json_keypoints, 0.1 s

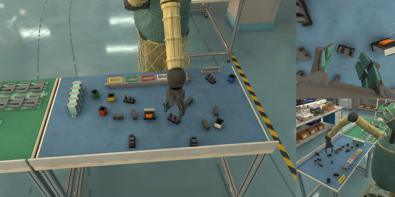R 839 -117 75, 1 -1 -100, -72 -70 0, 73. Base. Camera 1687 -350 1027, -71 8 -70, 15 99 -4
{"arm": {"points": [837.4, -116.2, 195.2, 871.9, -84.5, 75.4, 805.1, -149.2, 75.1]}, "base": [0.0, 0.0, 0.000]}

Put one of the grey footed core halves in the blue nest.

{"arm": {"points": [837.1, -116.3, 191.1, 871.5, -84.6, 71.2, 804.8, -149.3, 70.9]}}
